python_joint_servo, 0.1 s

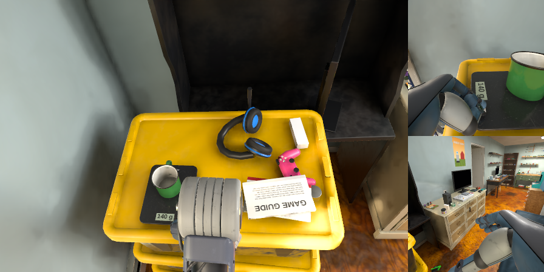R joints -17 -19 -24 135 65 48 -40, 507 -24 1403, -10 76 -65, 99 16 3, 81, tips 13 -10 103, 18 89 104, 3 90 105, -11 90 102. L joints 86 46 -1 132 66 -56 60, 79 581 1062, -20 71 -67, 96 28 0, 0, tips 18 -37 68, 15 -38 104, 5 -37 63, -8 -34 55. Torso joints 736. Camera 274 219 1963, -12 60 -79, 99 4 -12
right.servo_j([-0.301, -0.336, -0.425, 2.364, 1.127, 0.840, -0.701])
right.gripper.move(0.081)
right.move_thumb(0.013, -0.010, 0.103)
right.move_index(0.018, 0.089, 0.104)
right.move_middle(0.003, 0.090, 0.105)
right.move_ring(-0.011, 0.090, 0.102)
left.servo_j([1.493, 0.809, -0.018, 2.302, 1.153, -0.979, 1.048])
left.gripper.move(0.000)
left.move_thumb(0.018, -0.037, 0.068)
left.move_index(0.015, -0.038, 0.104)
left.move_middle(0.005, -0.037, 0.063)
left.move_ring(-0.008, -0.034, 0.055)
torso.move(0.736)

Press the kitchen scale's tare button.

right.servo_j([-0.301, -0.336, -0.424, 2.363, 1.126, 0.840, -0.700])
left.servo_j([1.510, 0.844, 0.001, 2.290, 1.137, -1.000, 1.066])
left.move_thumb(0.017, -0.037, 0.068)
left.move_index(0.015, -0.040, 0.105)
left.move_ring(-0.008, -0.033, 0.056)
